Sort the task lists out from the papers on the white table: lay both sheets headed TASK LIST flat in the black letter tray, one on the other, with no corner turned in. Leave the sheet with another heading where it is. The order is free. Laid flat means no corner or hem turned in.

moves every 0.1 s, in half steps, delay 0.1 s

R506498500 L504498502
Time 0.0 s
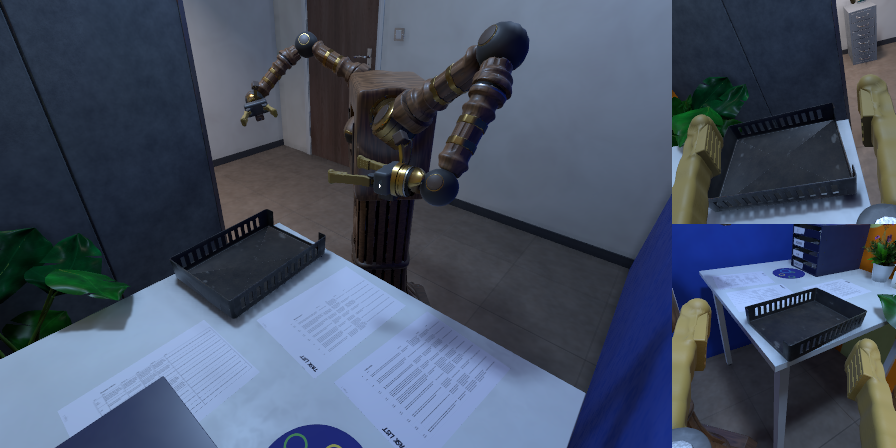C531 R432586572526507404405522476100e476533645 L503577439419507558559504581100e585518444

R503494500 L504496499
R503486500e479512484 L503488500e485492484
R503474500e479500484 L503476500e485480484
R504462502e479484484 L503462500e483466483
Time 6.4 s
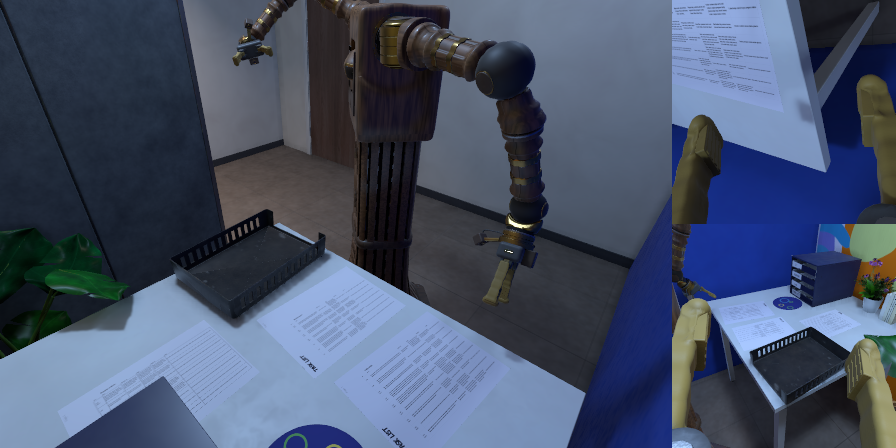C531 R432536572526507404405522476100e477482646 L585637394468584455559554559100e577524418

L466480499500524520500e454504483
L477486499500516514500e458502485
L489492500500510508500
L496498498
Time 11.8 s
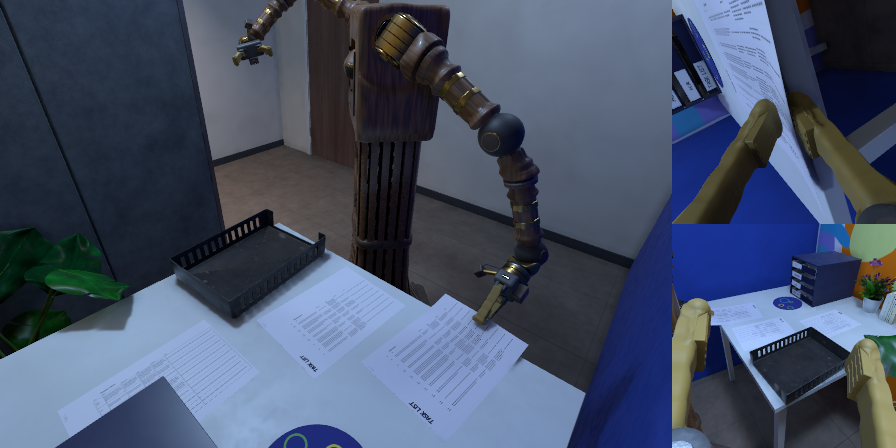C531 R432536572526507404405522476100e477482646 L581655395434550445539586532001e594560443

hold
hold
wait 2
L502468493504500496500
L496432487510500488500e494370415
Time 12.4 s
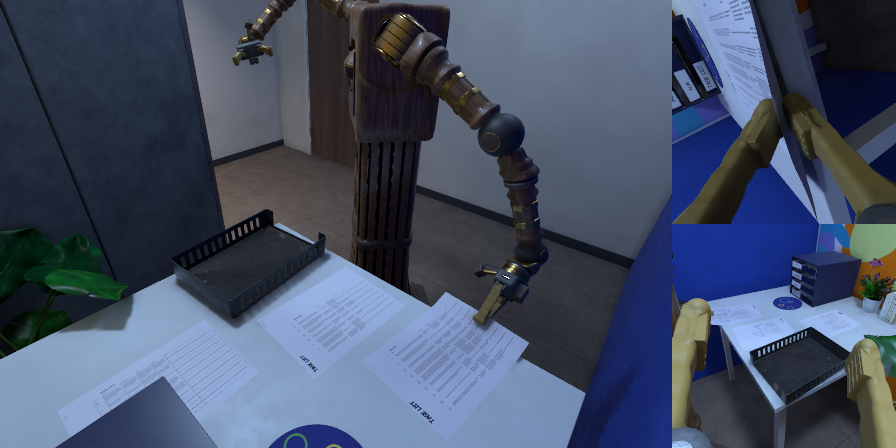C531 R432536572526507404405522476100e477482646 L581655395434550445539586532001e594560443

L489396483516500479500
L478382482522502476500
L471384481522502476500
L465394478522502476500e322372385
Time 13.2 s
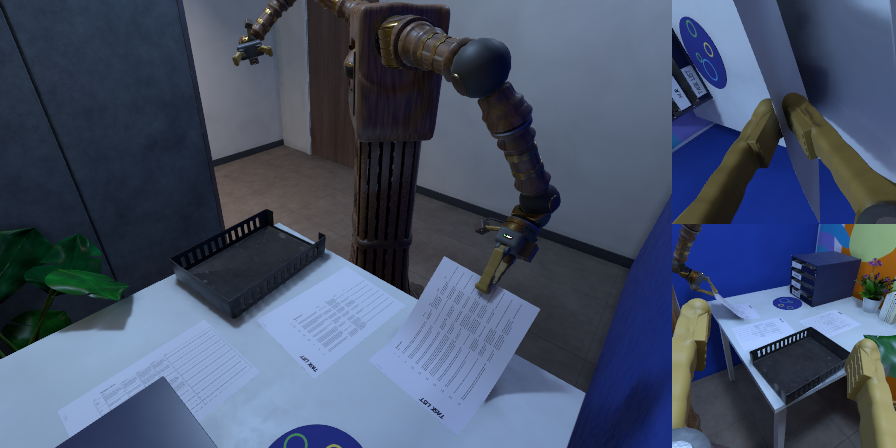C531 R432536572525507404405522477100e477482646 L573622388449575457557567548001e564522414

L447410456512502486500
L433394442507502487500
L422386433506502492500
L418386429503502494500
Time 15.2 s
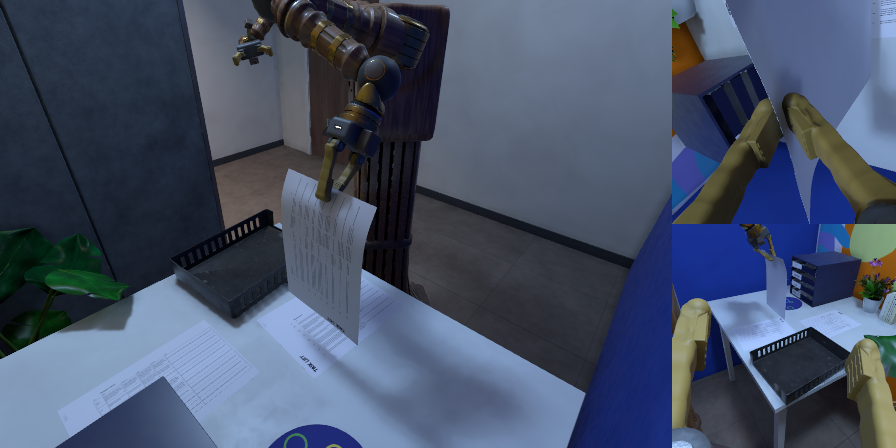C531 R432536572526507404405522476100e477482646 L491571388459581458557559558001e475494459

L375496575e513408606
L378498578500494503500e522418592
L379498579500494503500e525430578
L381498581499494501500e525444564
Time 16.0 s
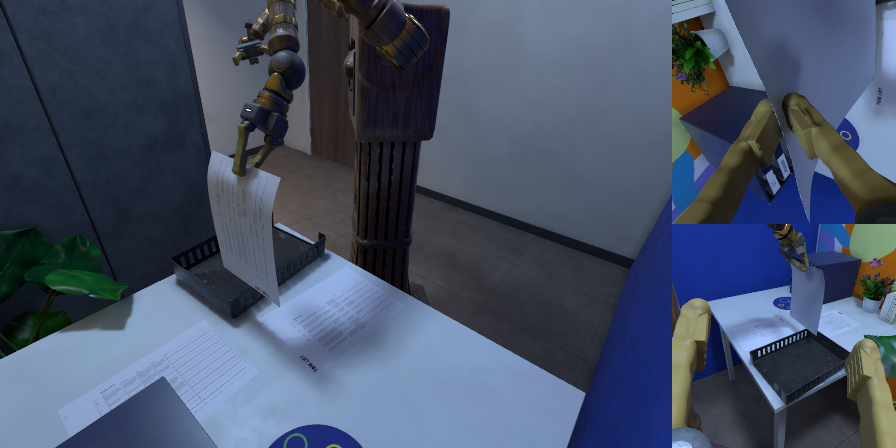C531 R432536572526507404405522476100e477482646 L450570413460579453552562559001e481468485

L389504595500496503500e488514542
L397506592500496503500e479526545
L412504581
L435504565501498501500
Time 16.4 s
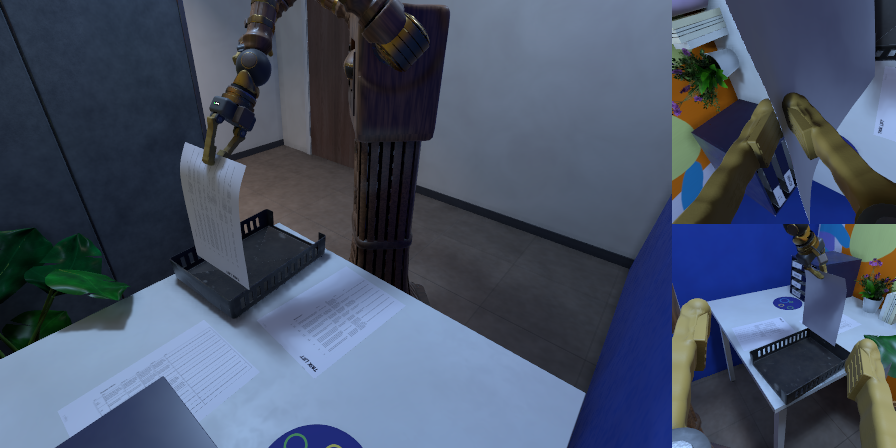C531 R432536572526507404405522476100e477482646 L432571427460578451549563560001e482467494

L462502539
hold
hold
hold
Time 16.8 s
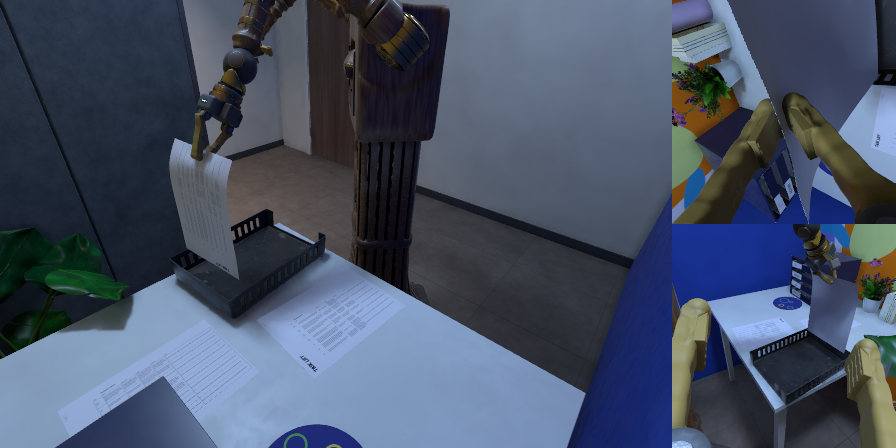C531 R432536572526507404405522476100e477482646 L425571433460578451549563561001e481469499

hold
hold
hold
L506496500
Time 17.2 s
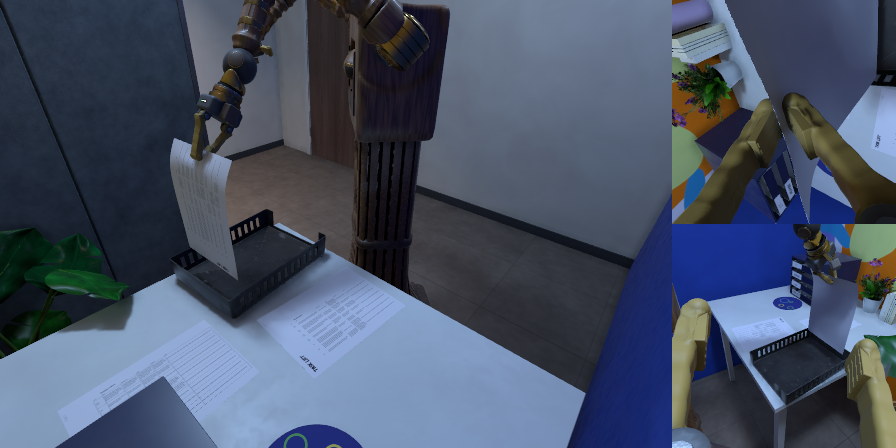C531 R432536572526507404405522476100e477482646 L425571433460578452549563561001e481469499

hold
hold
hold
hold
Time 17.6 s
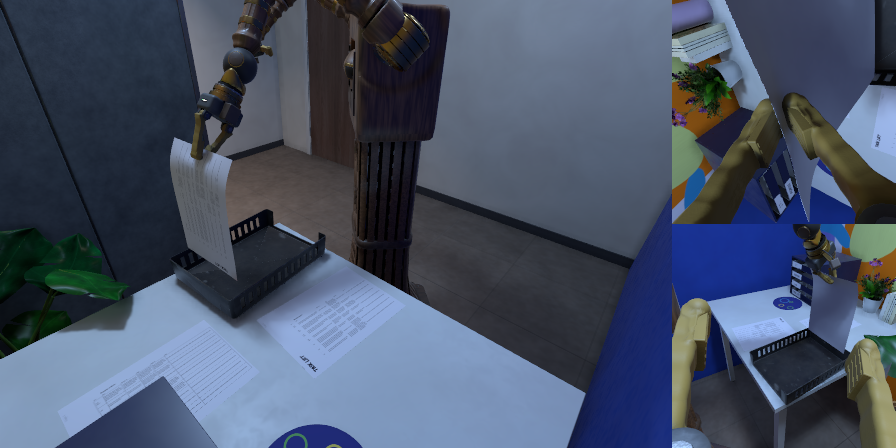C531 R432536572526507404405522476100e477482646 L425571433460578452549563561001e481469499

hold
L503498500
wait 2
L501520499499500501500
L502554496
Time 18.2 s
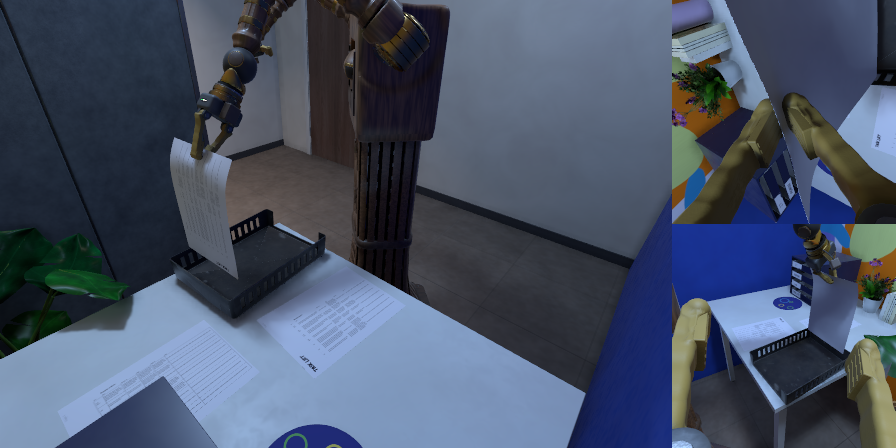C531 R432536572526507404405522476100e477482646 L425571433460578451549563561001e481469499

L503590500496500504500
L507616507493500507500e430630522
L525620529491500508500e441628540
L548608553488500508500e459614556
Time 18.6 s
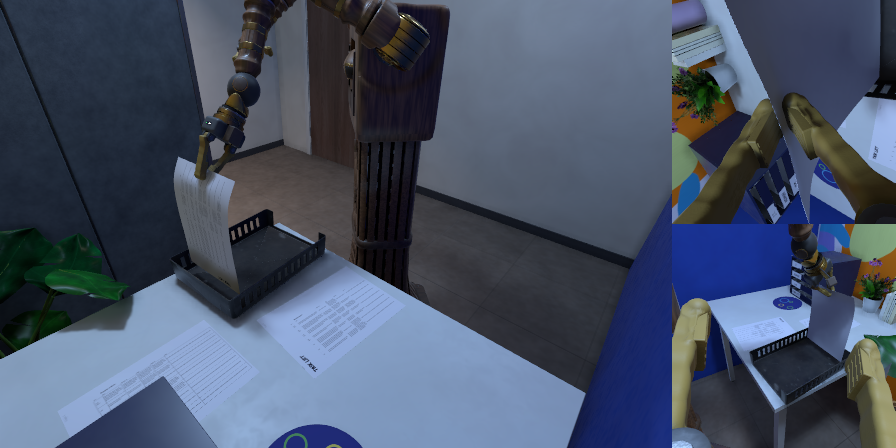C531 R432536572526507404405522477100e477482646 L425585434459576450548565559001e474479502

L568596574488500508500e476598567
L576590582488500508500e484592565
L577592584490500507500e487592553
L576594582491500508500e488592539
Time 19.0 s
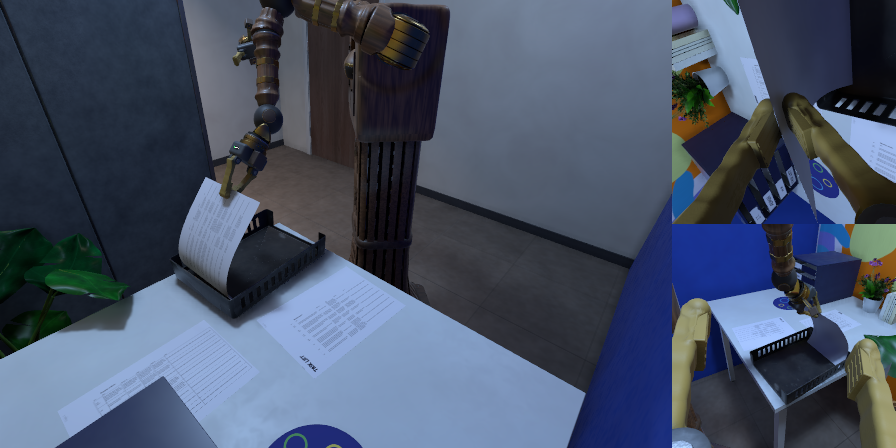C531 R432536572526507404405522476100e477482646 L434601445455571445545571555001e470494511

L574596581491500508500e487594521
L574598581488500508500e486598505
L572602578488498508500e485606487
L570604574488498508500e487616471
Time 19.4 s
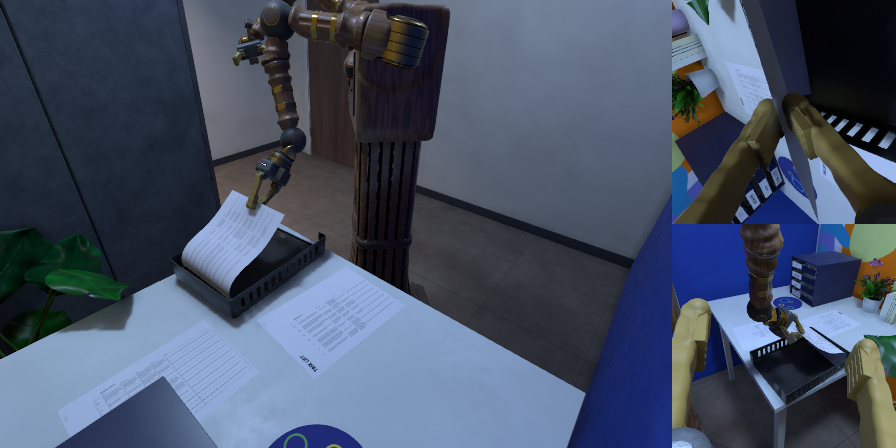C531 R432536572526507404405522476100e477482646 L445617459452566442542575551001e468507515

L565606568488498511500e490624457
L558604561488500511500e496632443
L548600551490500510500e503628436
L541594541491500505500e511618442
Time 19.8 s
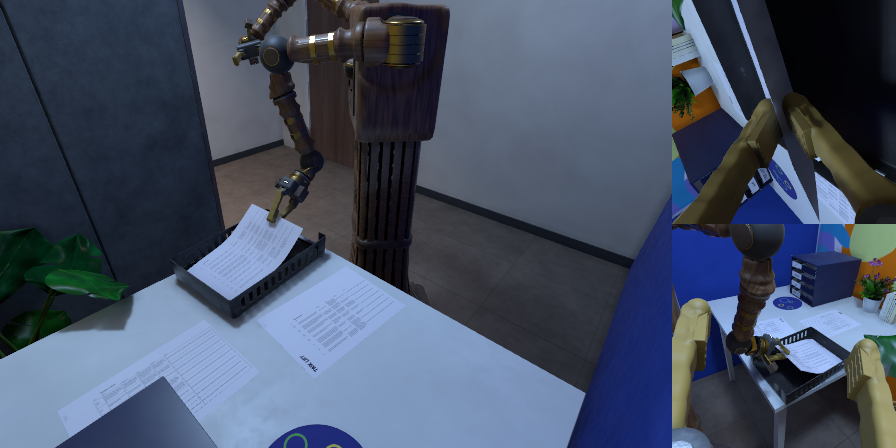C531 R432536572526507404405522477100e477482646 L455635470449559438537581546001e466526511

L532582530
L525568523497500503514
L518548516
L512528510
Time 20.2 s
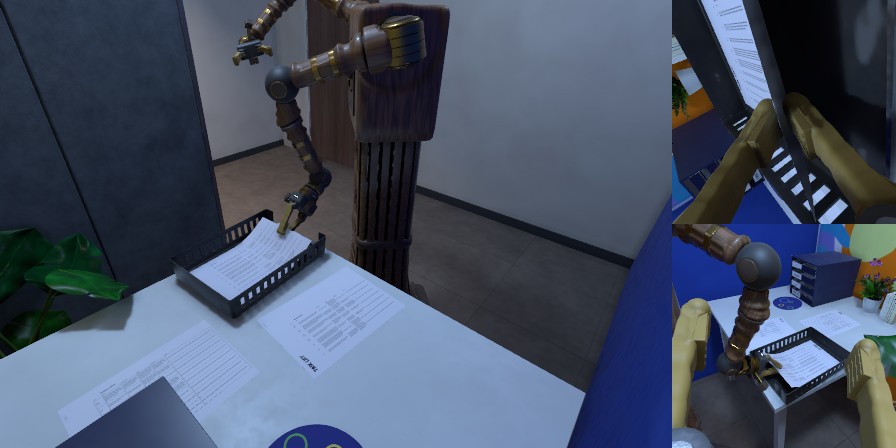C531 R432536572526507404405522476100e477482646 L459649475448556435535583543013e469546505

hold
hold
hold
hold
L518498516
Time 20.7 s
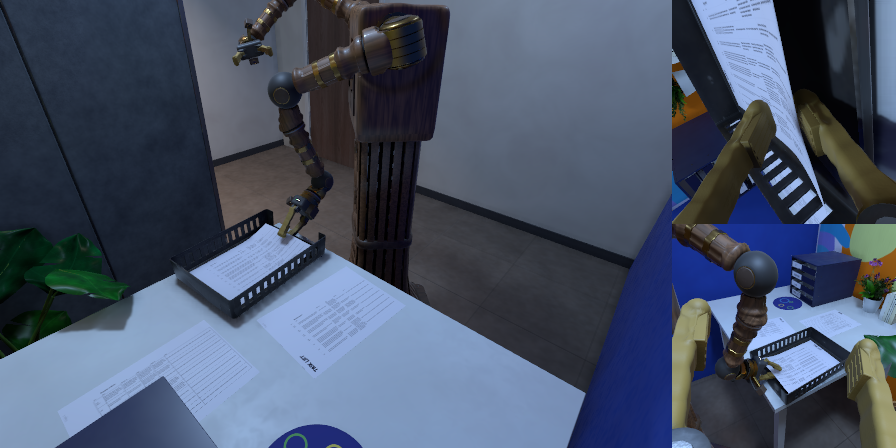C531 R432536572526507404405522476100e477482646 L460650476448556436535583543015e470548505

L530496532e503506500
L543494548e504510499
L547490552500500500503e504510499
L552482558501500499500e500506492
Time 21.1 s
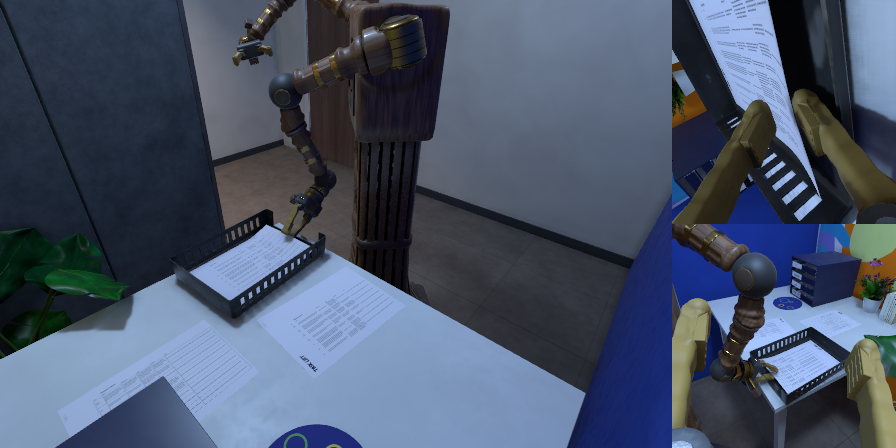C531 R432536572526507404405522476100e477482646 L463650480448556436535583543015e471549506

L558472558504500496522e496494490
L564454533509502492500
L571440496513504490529
L582440455513506490500
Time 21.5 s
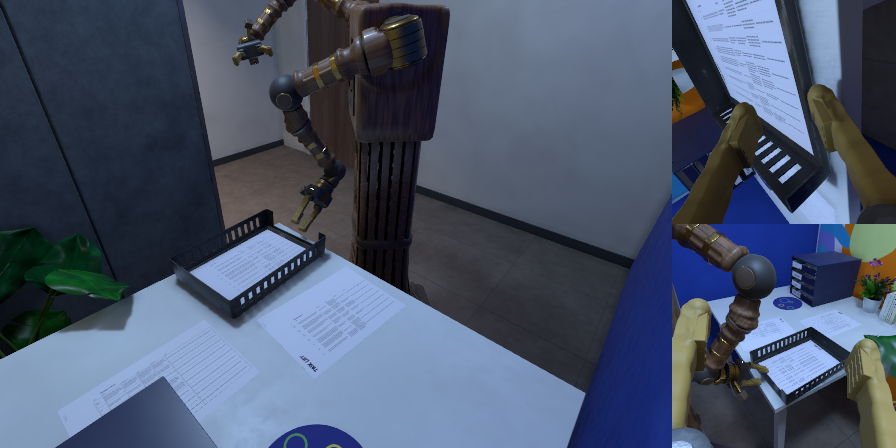C531 R432536572526507404405522476100e477482646 L473645489449559438538580546042e470547504

L592448431512508489523
L601460418510508490500
L607472412510508490514
L608486408509506489500
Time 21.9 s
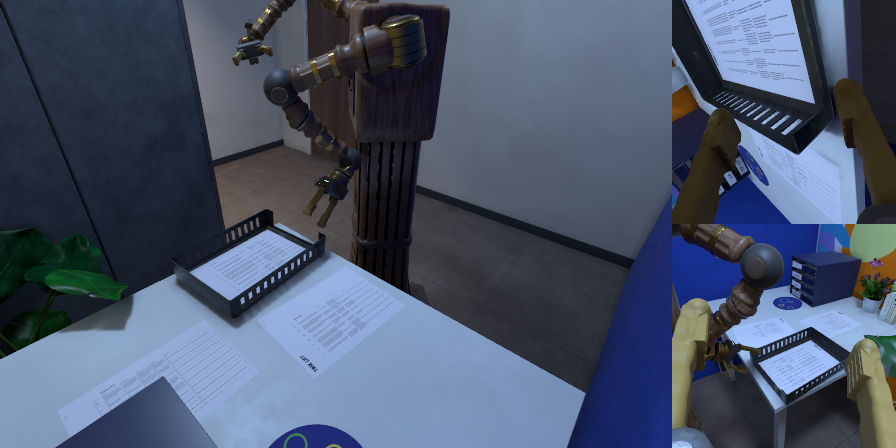C531 R432536572526507404405522476100e477482646 L487637479450567445545575549075e469546497

L608494408509506489509
L608500408509506489500e518542444
L610504406509506492506e525550445
L608506405509506492500e532552444
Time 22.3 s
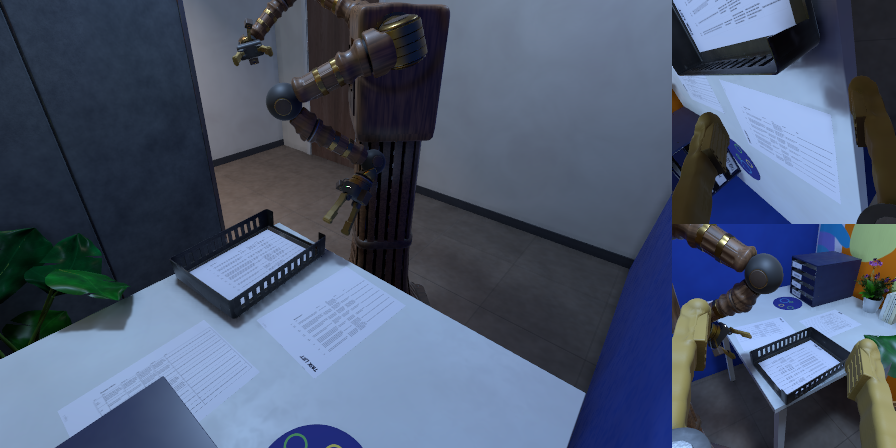C531 R432536572526507404405522476100e477482646 L502636466451572450550570551090e471553490

L607510406509504492504e538552441
L606514405509504492500e542550440
L601518409507504493500
L590520420504504493500
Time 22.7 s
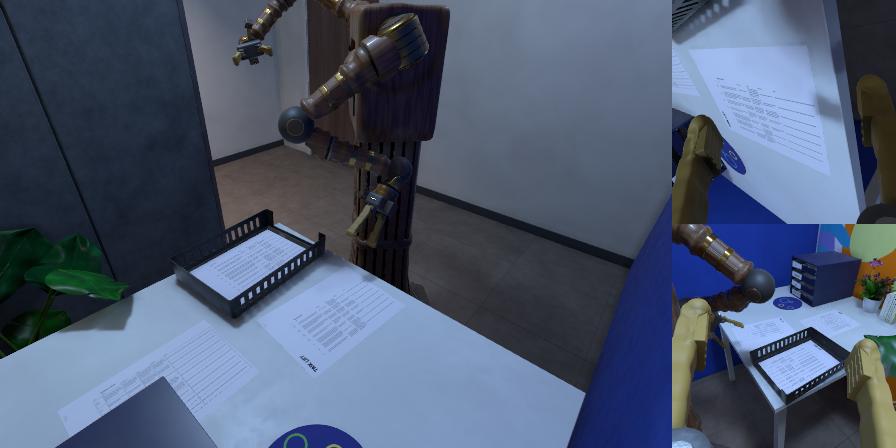C531 R432536572526507404405522476100e477482646 L518637451453576455555565553100e480566480

L574518435503504494500
L549512459
L526506478
hold
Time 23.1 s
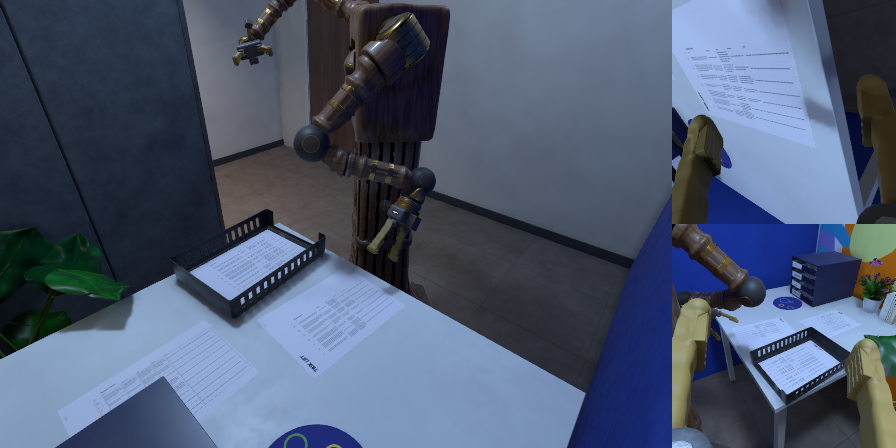C531 R432536572526507404405522476100e477482646 L531640439454579458558562553100e489574471

hold
hold
hold
hold
hold
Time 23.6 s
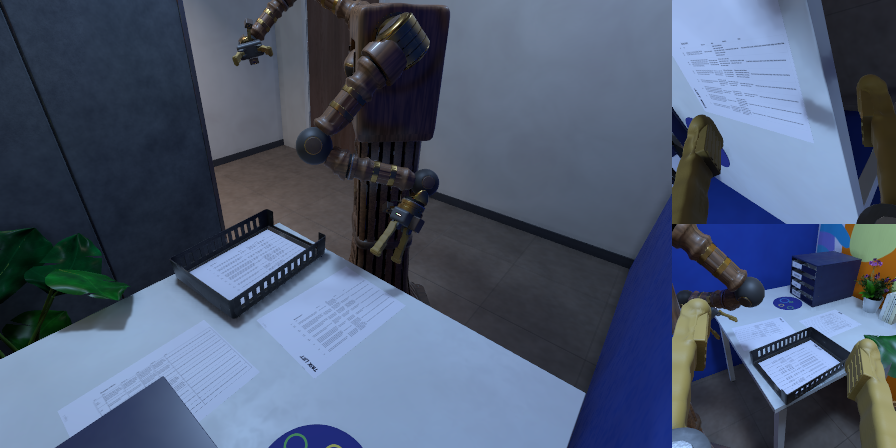C531 R432536572526507404405522476100e477482646 L532641438455579458558562553100e490575470

L503504503
hold
hold
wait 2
L496530496
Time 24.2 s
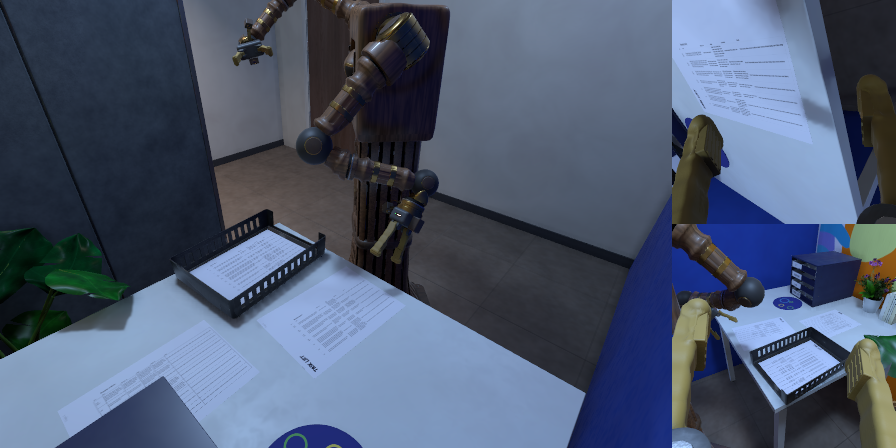C531 R432536572526507404405522476100e477482646 L532641439455579458558562553100e490575471

L489560488e487492515
L481584480e491496514
L475592474e493496510
L471582470e490492504
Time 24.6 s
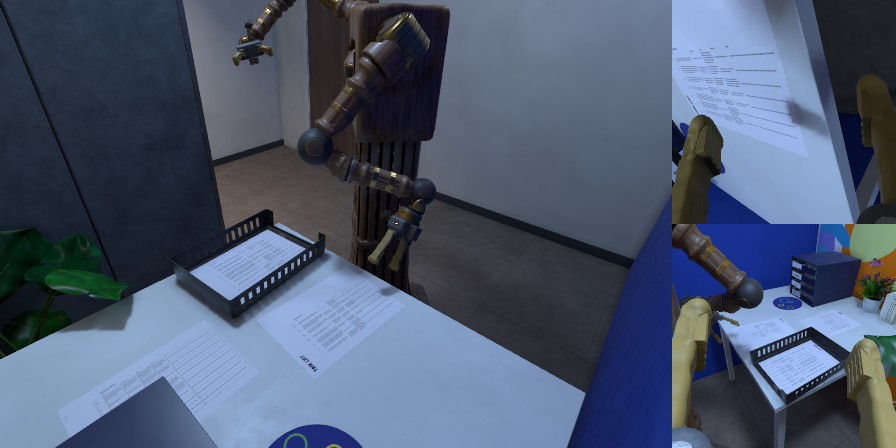C531 R432536572526507404405522476100e477482646 L530648437454579458558562553100e491576471

L468570470e489490503
L472556474
L478548477
L485540484
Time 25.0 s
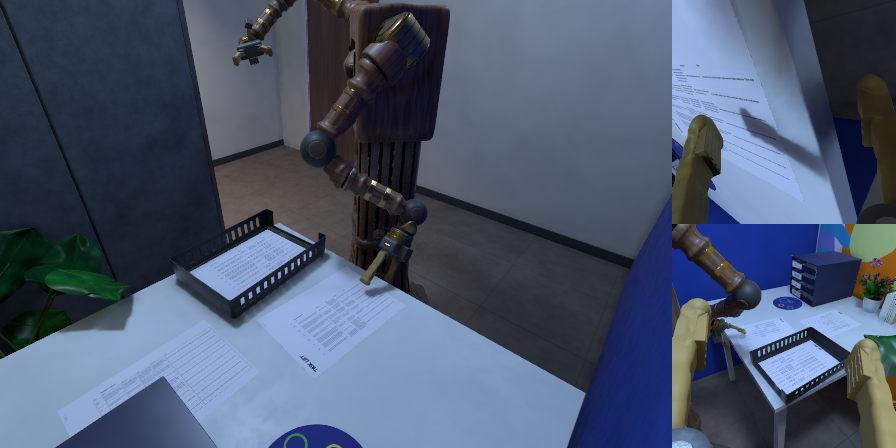C531 R432536572526507404405522476100e477482646 L524662432455579458558562553100e493577471

L493532493
L511520509
L529510525
L542508538
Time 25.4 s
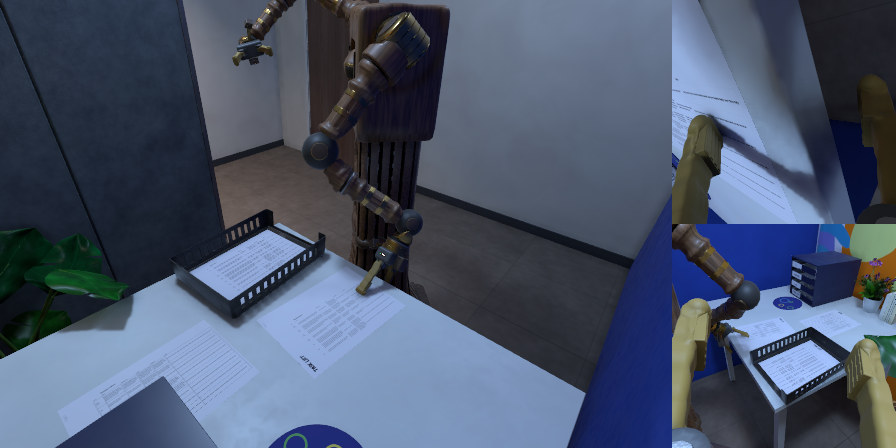C531 R432536572526507404405522476100e477482646 L523666431454578458558562553100e495579471

L550506544e505512526
L553506547
L554506548
L551506548
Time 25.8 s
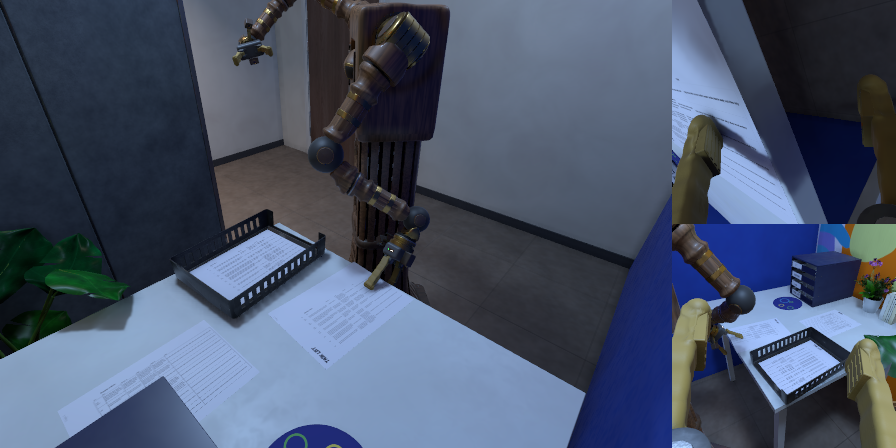C531 R432536572526507404405522476100e477482646 L529666436454578457557563552100e498582473

L546504542503500500500
L530492526494500508500
L511476509484500518485
L496460496475500526500
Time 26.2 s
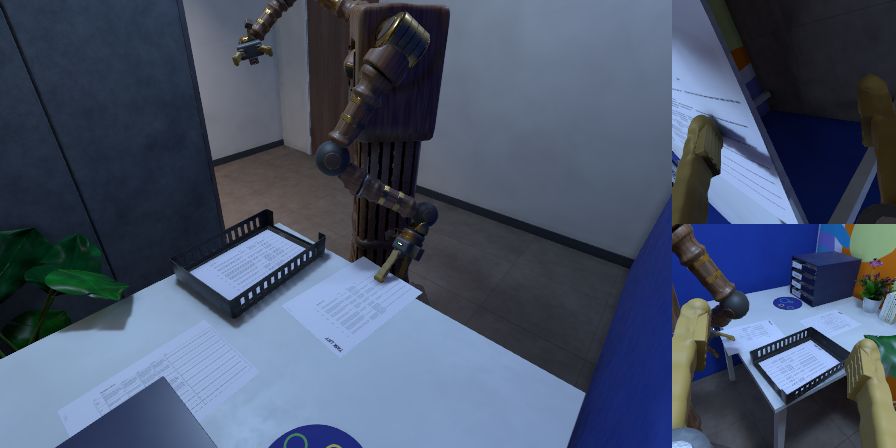C531 R432536572526507404405522476100e477482646 L536666443453577457557564552100e502586476

L489450488472500532461
L488448487471500533500e503502503
L489450486471500533500e501502504
L493464490478500524500
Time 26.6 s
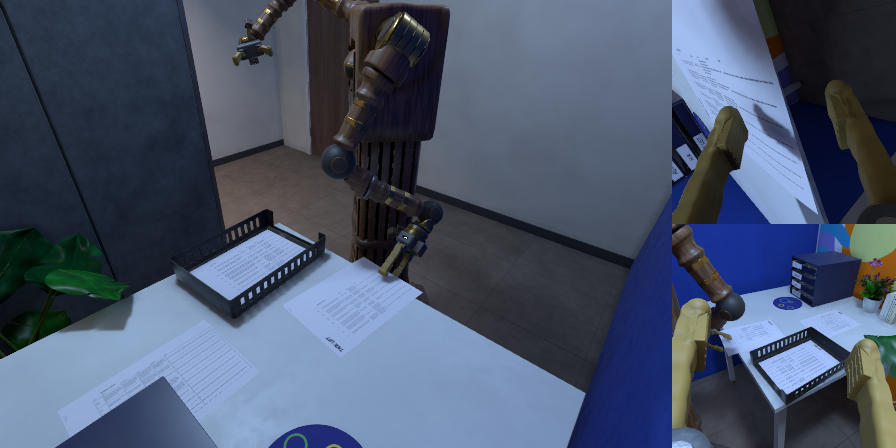C531 R432536572526507404405522476100e477482646 L535659441442562447545579542060e506588476

hold
hold
L501498499497500503460
L503500500499500501460
